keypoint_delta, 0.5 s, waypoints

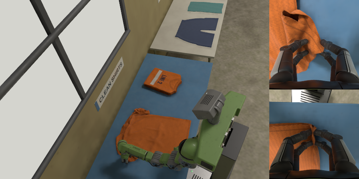R 114 1876 731, 0 100 0, -31 0 -95, 0, tips 19 -11 142, 18 5 140, -18 7 141, -18 -9 141. L -314 1874 808, 0 100 0, -31 0 -95, 32, tips 18 24 146, 18 -24 146, -18 -24 146, -18 23 146. Base. Camera 2710, -10 76 64, 99 13 0

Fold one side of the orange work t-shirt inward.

R500500500507500524491500476t500488504i500517506m500516506r500487505 L500502500507500519493500478t500498500i500503500m500503500r500496500 B500500500
